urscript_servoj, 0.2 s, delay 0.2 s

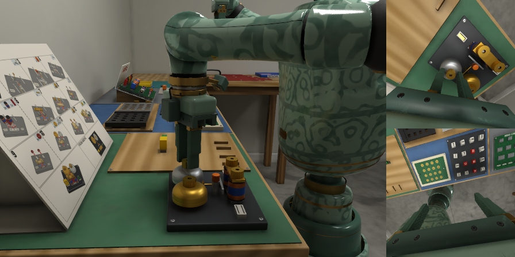R joints 131 58 -79 122 -110 145 -164, 332 -245 302, 0 0 -100, 0 -100 0, 110. L joints 97 68 -90 106 -125 107 -148, 465 364 61, 0 0 -100, -46 89 0, 29. Torso joints 293. Base. Camera 488 893 266, -6 -96 -27, -100 6 1
servoj([2.2923, 1.0066, -1.3724, 2.1356, -1.9207, 2.5241, -2.8573]) # right
rq_move(0) # right
servoj([1.6995, 1.1858, -1.5783, 1.8554, -2.1870, 1.8676, -2.5864]) # left
rq_move(188) # left
set_torso([0.293])
set_base([0.000, 0.000, 0.0000])

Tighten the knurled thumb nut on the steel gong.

servoj([2.2920, 1.0062, -1.3720, 2.1360, -1.9205, 2.5239, -2.8565]) # right
servoj([1.6128, 1.1857, -1.4723, 1.8548, -2.2370, 1.9129, -1.7455]) # left
set_base([0.000, 0.000, 0.0002])
